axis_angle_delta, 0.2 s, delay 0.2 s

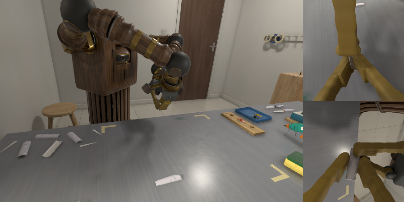R 484 -211 108, -34 46 -82, -40 71 57, 15. L 463 -192 84, 41 -70 -58, -73 -63 25, 2. Camera 693 -744 344, -41 83 -37, 89 46 4

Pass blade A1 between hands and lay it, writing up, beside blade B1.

right position: 0.0 0.0 0.0; gripper: 1.3
left position: 0.0 0.0 0.1; rotation: -0.76 -0.41 0.51 0.2; gripper: 5.5
